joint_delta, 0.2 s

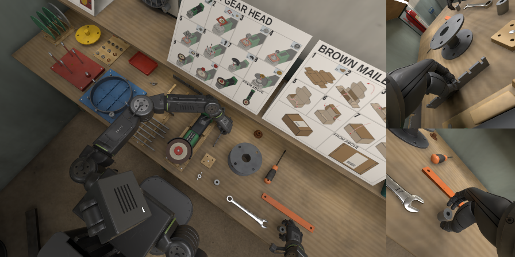R joints 119 122 -111 108 88 -63 -18, 330 -552 32, 0 0 -100, 100 8 0, 38, tips 12 15 104, 20 65 105, 5 64 105, -9 34 55, -18 33 50. L joints 89 6 -98 59 119 -54 -45, 569 -99 28, 0 0 -100, -3 100 0, 0, tips 13 -34 104, 20 -45 105, 6 -45 105, -8 -35 47, -19 -35 43. Torso joints 611. Base. Camera 190 -158 1013, 29 18 -94, 57 -82 2

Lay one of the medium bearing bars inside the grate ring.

R499501494499499507497500t500500500i500500500m500500500r500500499l500500500 L500500500500500500500501t506465476i496519489m497520487r500500500l500500500
